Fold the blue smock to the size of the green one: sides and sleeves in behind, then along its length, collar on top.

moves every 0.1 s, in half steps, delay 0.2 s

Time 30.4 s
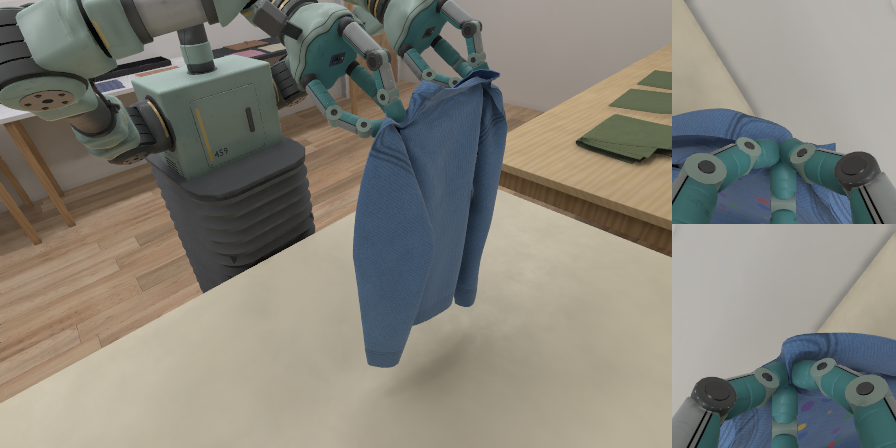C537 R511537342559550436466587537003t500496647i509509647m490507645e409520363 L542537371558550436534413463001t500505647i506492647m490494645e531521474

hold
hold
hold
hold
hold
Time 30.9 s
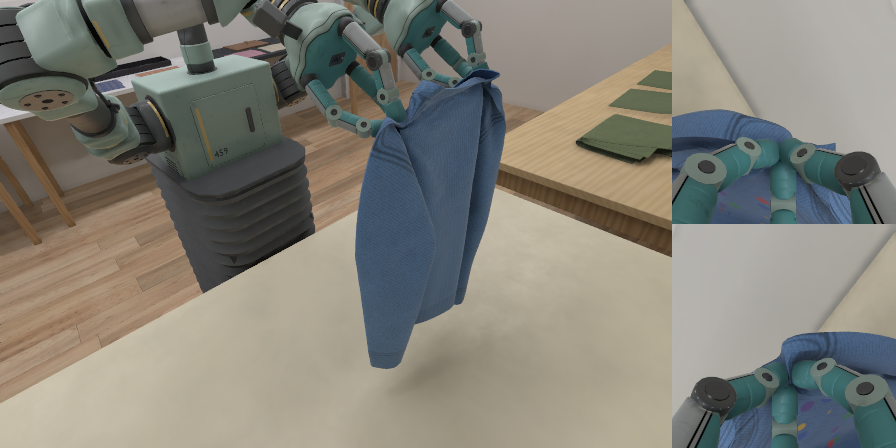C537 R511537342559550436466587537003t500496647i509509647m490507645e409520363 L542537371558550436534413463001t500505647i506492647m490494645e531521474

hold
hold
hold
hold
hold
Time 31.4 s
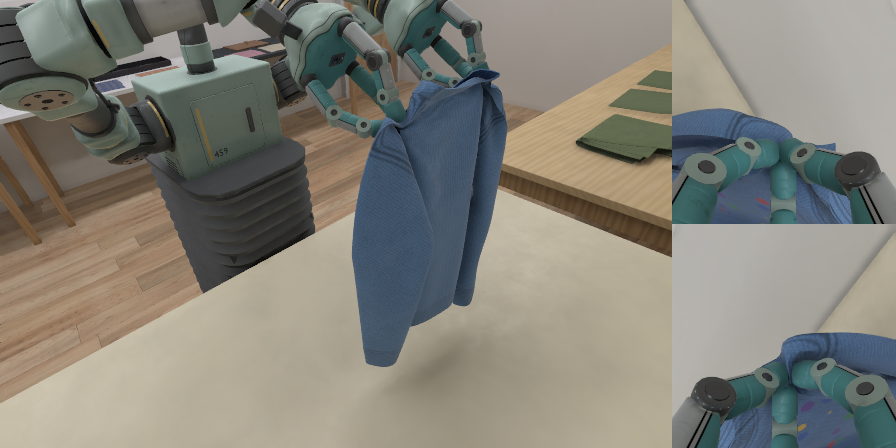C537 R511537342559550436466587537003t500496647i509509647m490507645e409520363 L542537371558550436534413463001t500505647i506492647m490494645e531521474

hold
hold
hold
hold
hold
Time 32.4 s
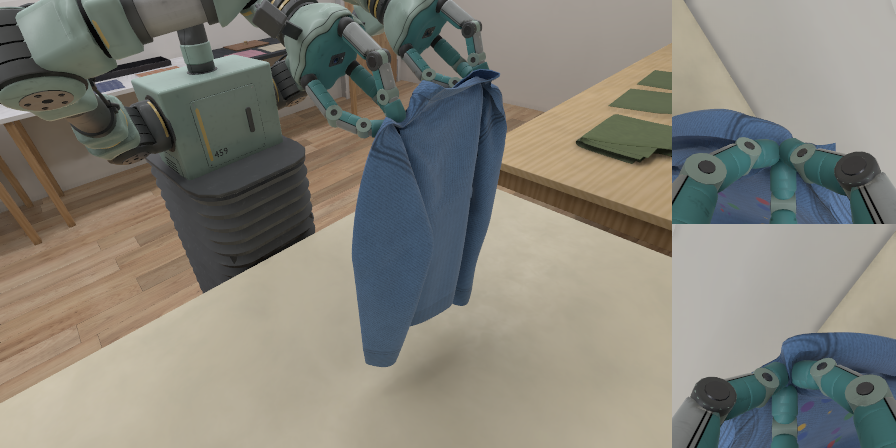C537 R511537342559550436466587537003t500496647i509509647m490507645e409520363 L542537371558550436534413463001t500505647i506492647m490494645e531521474

hold
hold
hold
hold
hold
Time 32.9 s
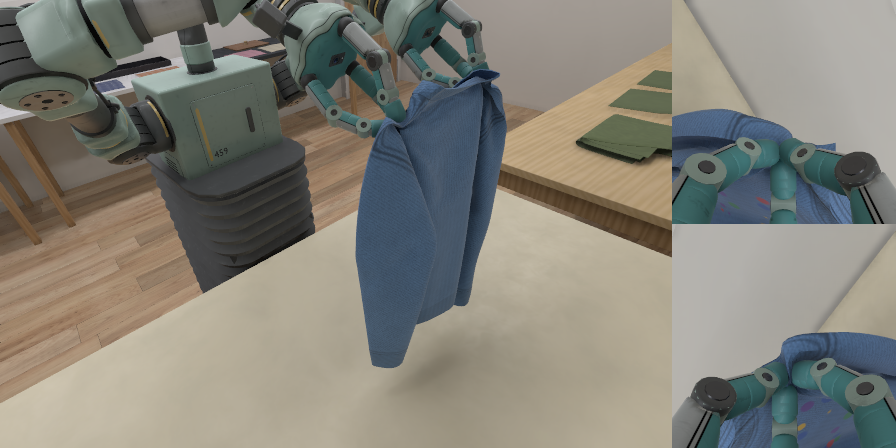C537 R511537342559550436466587537003t500496647i509509647m490507645e409520363 L542537371558550436534413463001t500505647i506492647m490494645e531521474

hold
hold
hold
hold
hold
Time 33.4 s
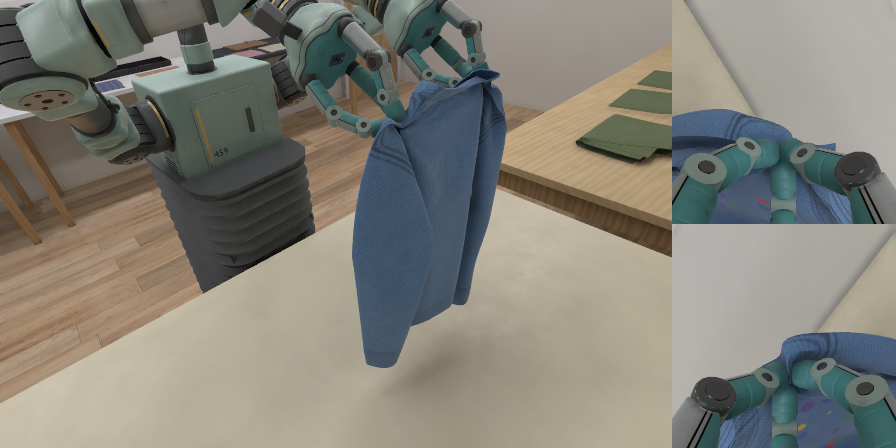C537 R511537342559550436466587537003t500496647i509509647m490507645e409520363 L542537371558550436534413463001t500505647i506492647m490494645e531521474

hold
hold
hold
hold
hold
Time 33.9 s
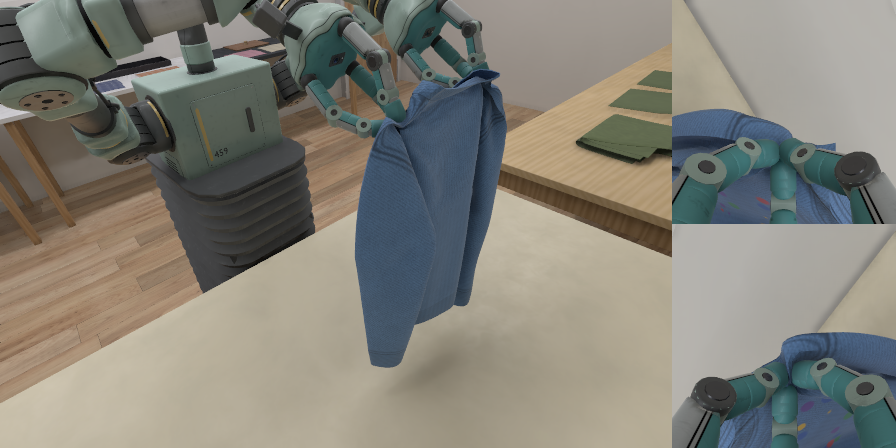C537 R511537342559550436466587537003t500496647i509509647m490507645e409520363 L542537371558550436534413463001t500505647i506492647m490494645e531521474

hold
R500498500499498498500 L500498500
R500496497 L502498499499502498500
R505496494499494496500 L505498494497506500500
R508496487500490493500 L512496489493510500500
R513496481497484490500 L518496484490516500500
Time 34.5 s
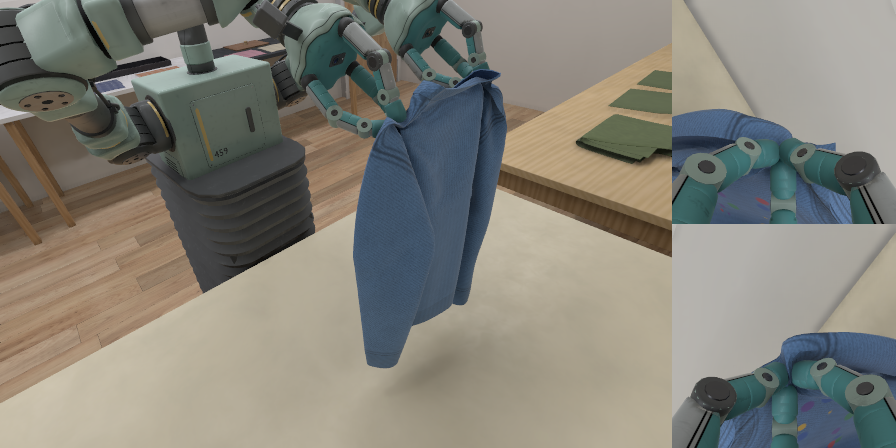C537 R512537342559550436466587536003t500496647i509509647m490507645e409520363 L542537370558550436534413463001t500505647i506492647m490494645e531521473

R519498474498480487500 L523496481487520499500
R523498474497478485500 L525496477486524498500
R523496471497476485500 L527496476483524497500
R523496471497476485500 L529496475483524497500
R522496472497474485500 L529496475483524497500
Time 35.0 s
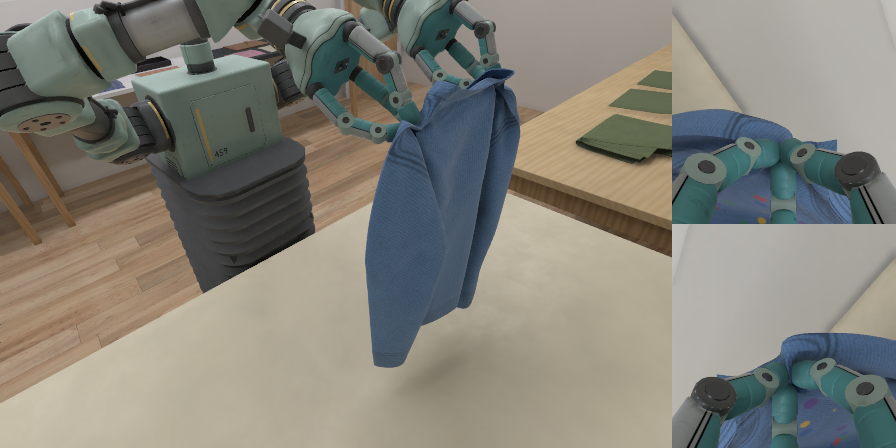C537 R515537338568545442468589532003t500496647i509509647m490507645e407526359 L545537367552546428530411465001t500505647i506492647m490494645e535527475

R522496472498476484500 L527496476484524499500
R523496471498476484500 L527498476484524499500
R523496471498476484500 L529496475484524499500
R525496470498476484500 L529496475484524499500
R525496472497474485500 L527496473484526499500
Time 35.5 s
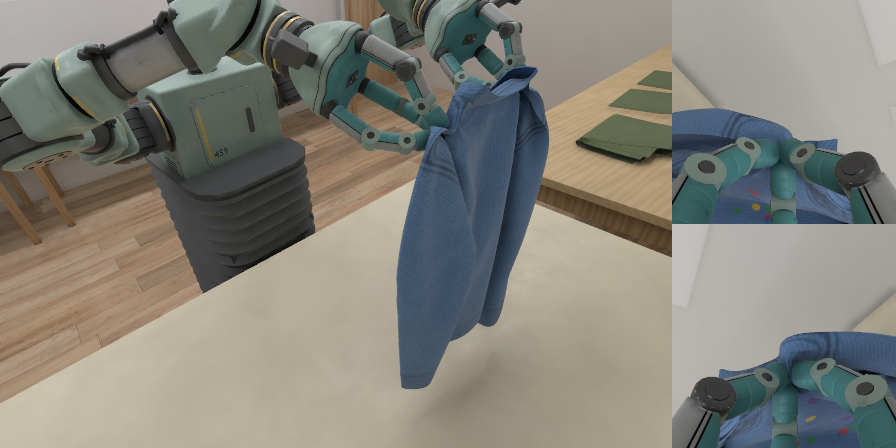C537 R520536333580537454472592526003t500496647i509509647m490507645e406535353 L550537361539537416524408470001t500505647i506492647m490494645e541537476

R523498471497476485500 L527496473483526497500
R523496471496476484500 L527498473483524497500
R523498471497476482500 L529498475483524497500
R523498471498476484500 L529498475484524499500
R523496471498476484500 L527496476484524499500
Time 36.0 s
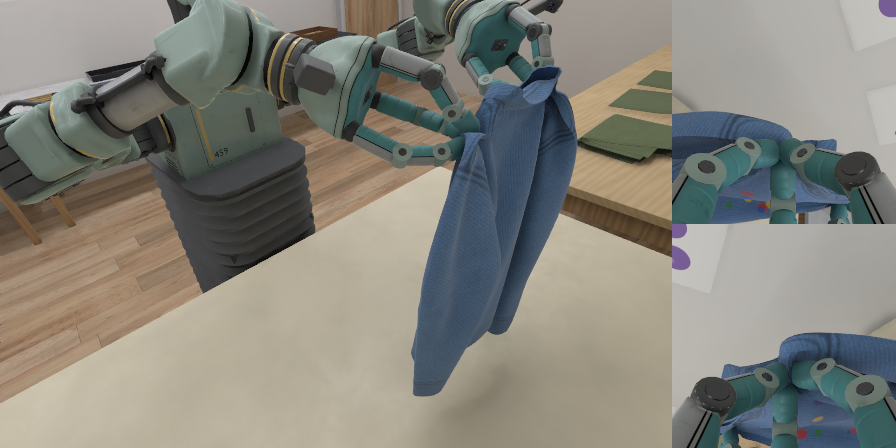C537 R526536327590528467478595521003t500496647i509509647m490507645e406544350 L556536355525528407519405476001t500505647i506492647m491494645e543546475

R521496475498478487500 L524496478486520498500
R516496478498482487500 L519496482487518499500
R511496485497488490500 L513496488490512500500
R506496491497492492500 L510496493493508500500
hold
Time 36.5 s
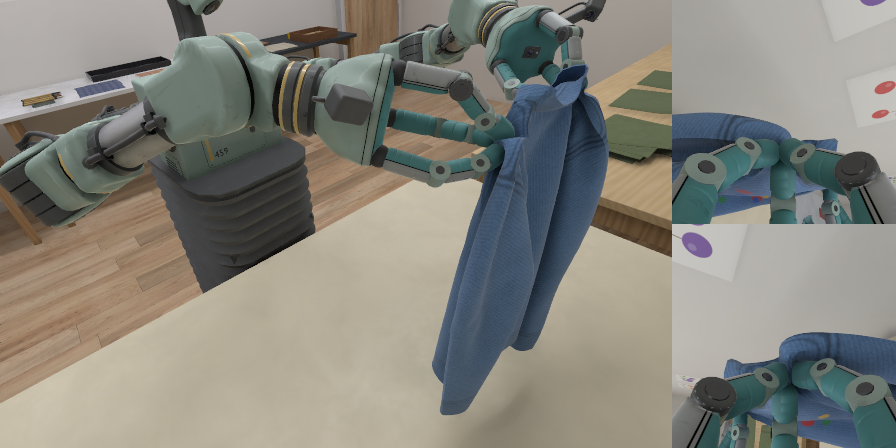C537 R531536322596519481484597517003t500496647i509509647m490507645e411552350 L561536350511519402515403482001t500505647i506492647m491494645e544553471

hold
hold
hold
hold
hold
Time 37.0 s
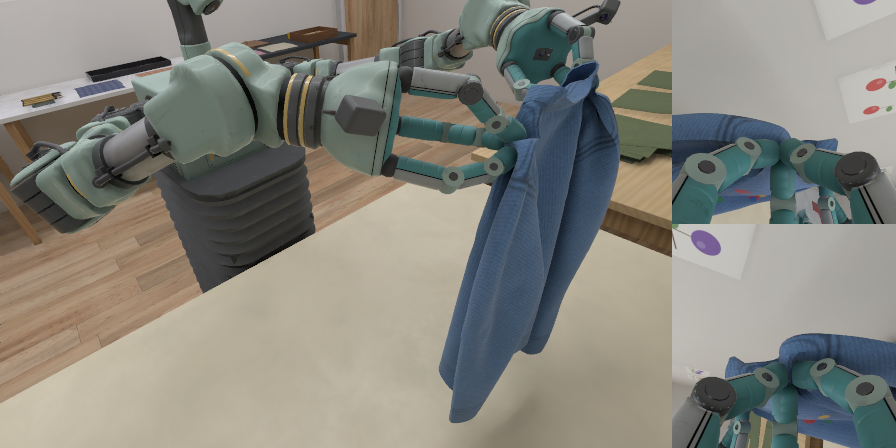C537 R532536320597516484486598515003t500496647i509509647m490507645e412554350 L562536348507516402515402485001t500505647i506492647m491494645e543555470

hold
L494498502
hold
hold
hold
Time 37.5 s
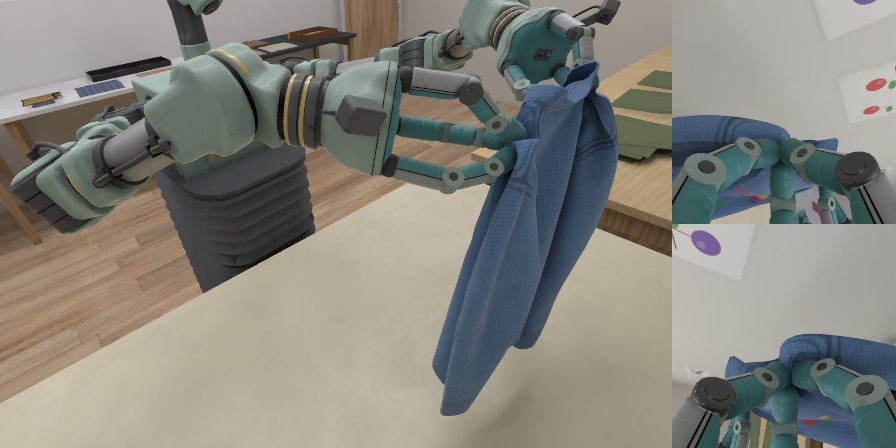C537 R532536320597516484486598515003t500496647i509509647m490507645e412554350 L562536348507516402515402485001t500505647i506492647m491494645e543555470

hold
hold
hold
hold
hold
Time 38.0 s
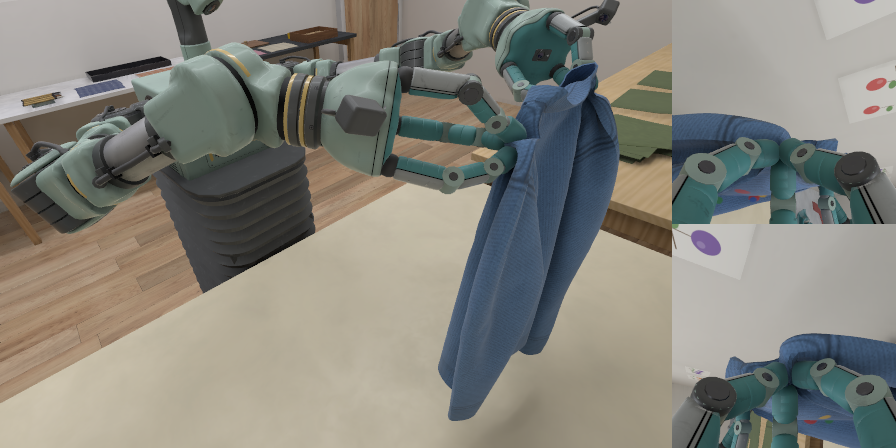C537 R532536320597516484486598515003t500496647i509509647m490507645e412554350 L562536348507516402514402485001t500505647i506492647m491494645e543555470

hold
hold
hold
hold
hold
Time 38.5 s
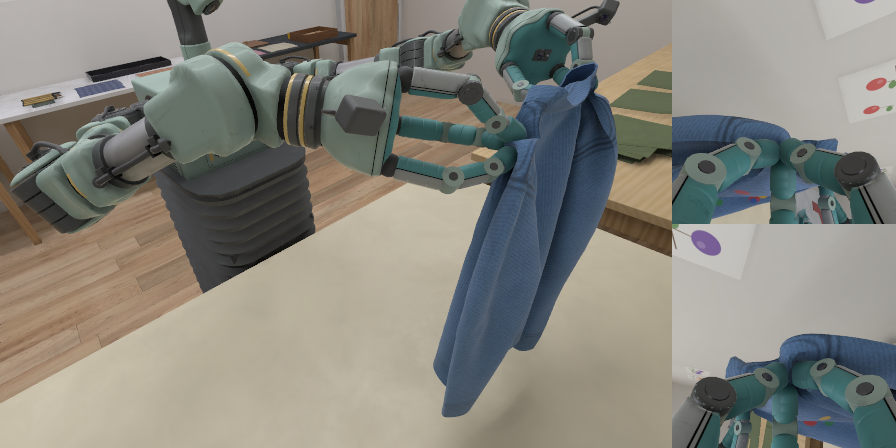C537 R532536320597516484486598515003t500496647i509509647m490507645e412554350 L562536348507516402515402485001t500505647i506492647m491494645e543555470

hold
hold
hold
hold
hold
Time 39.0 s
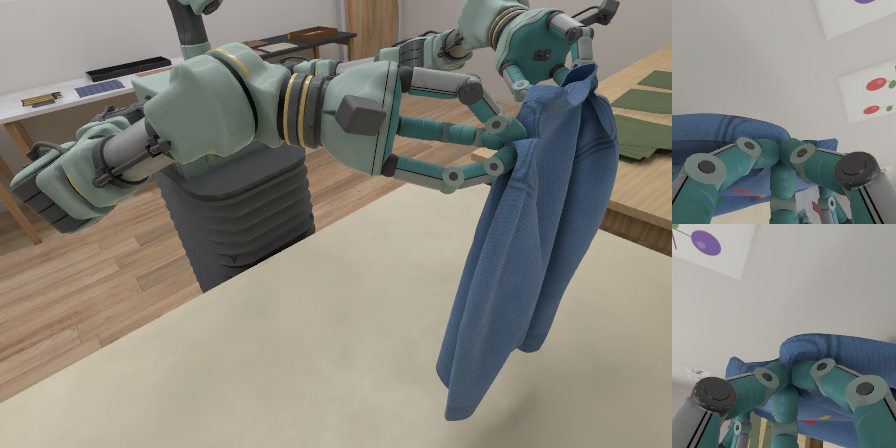C537 R532536320597516484486598515003t500496647i509509647m490507645e412554350 L562536348507516402515402485001t500505647i506492647m491494645e543555470

hold
hold
hold
hold
hold
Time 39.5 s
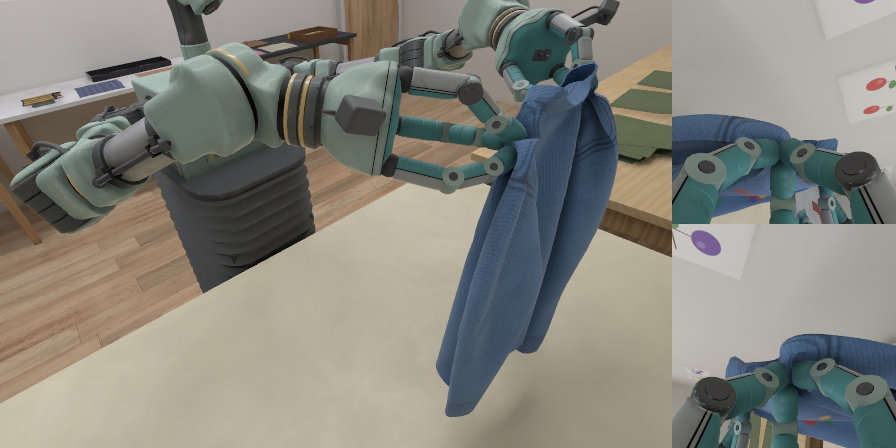C537 R532536320597516484486598515003t500496647i509509647m490507645e412554350 L562536348507516402515402485001t500505647i506492647m491494645e543555470

hold
hold
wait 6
Le497486500
L495496504500502500500e496470505
Le494456509
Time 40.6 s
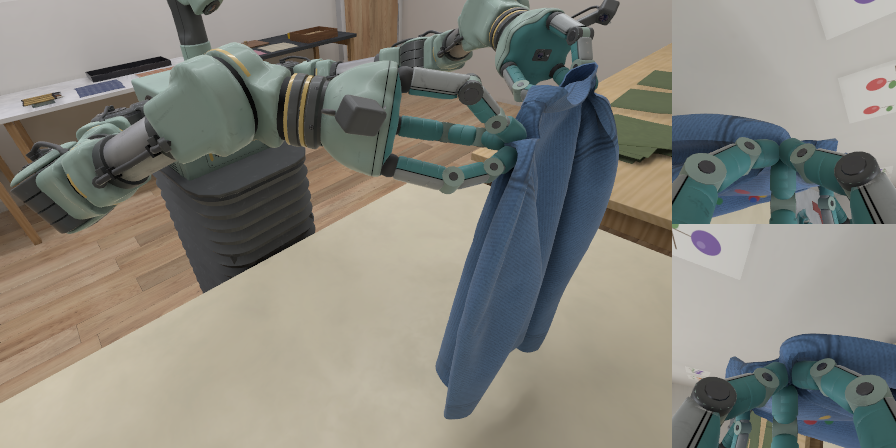C537 R532536320597516484486598515003t500496647i509509647m490507645e412554350 L562536348507516402515402485001t500505647i506492647m491494645e543555470

Le491452509
L498498504e489450508
Le488454504
Le487456502
Le486460501
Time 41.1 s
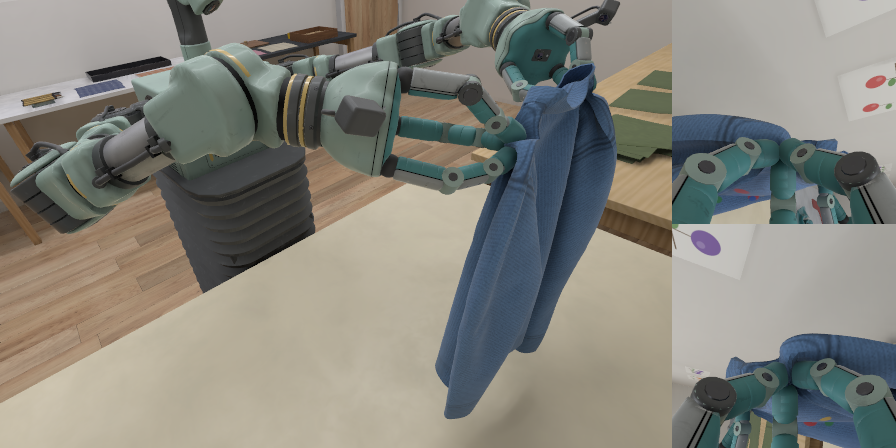C537 R532536320597516484486598515003t500496647i509509647m490507645e412554350 L561536348506516402514402485001t500505647i506492647m491494645e543547472

Le484464499
Le485468496
Le485472493
Le484474492
hold
